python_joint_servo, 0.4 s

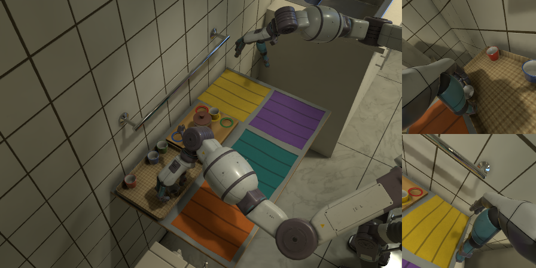R joints 85 37 -52 99 -140 84 -134, 833 -159 166, 0 0 -100, 100 0 0, 119, tips 21 -14 152, 30 130 154, 6 130 155. L joints 71 45 -39 83 20 -100 87, 812 507 42, -1 0 -100, -30 -95 0, 60, tips 21 -18 153, 30 -98 155, 6 -98 154. Torso joints 444. Base. Camera 310 1066 1278, 35 -52 -78, -85 -52 -2
right.servo_j([1.482, 0.654, -0.911, 1.736, -2.452, 1.468, -2.334])
right.gripper.move(0.119)
right.move_thumb(0.021, -0.014, 0.152)
right.move_index(0.030, 0.130, 0.154)
right.move_middle(0.006, 0.130, 0.155)
left.servo_j([1.236, 0.783, -0.673, 1.455, 0.343, -1.747, 1.514])
left.gripper.move(0.060)
left.move_thumb(0.021, -0.018, 0.153)
left.move_index(0.030, -0.098, 0.155)
left.move_middle(0.006, -0.098, 0.154)
torso.move(0.444)
base.move(0.000, 0.000, 0.000)

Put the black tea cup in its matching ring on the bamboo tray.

left.gripper.move(0.046)
left.move_thumb(0.021, -0.025, 0.153)
left.move_index(0.030, -0.089, 0.155)
left.move_middle(0.006, -0.090, 0.154)
